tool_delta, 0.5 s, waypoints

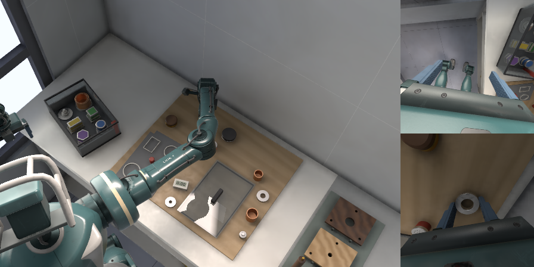R 62 1563 1002, 0 100 0, 12 0 99, 52. L -600 1358 751, 0 100 0, 81 0 58, 110. Base. Camera 2386, 2 86 51, 100 -3 0

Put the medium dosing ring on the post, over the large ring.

R510499476500500500496 B500500500
